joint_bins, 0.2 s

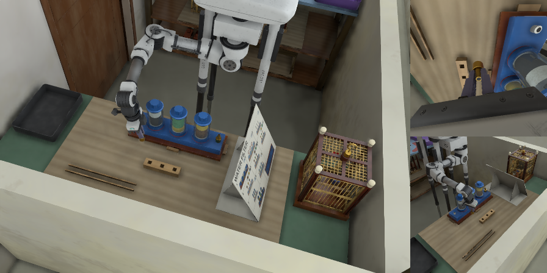R joints 86 100 -96 95 -68 84 84, 654 -289 158, -3 21 -98, -97 -22 -1, 12. Torso joints 672. Base. Camera 1520 170 1446, -59 -12 -80, -28 96 7

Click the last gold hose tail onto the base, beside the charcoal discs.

149 132 130 137 130 132 119 1 128 128 128 128
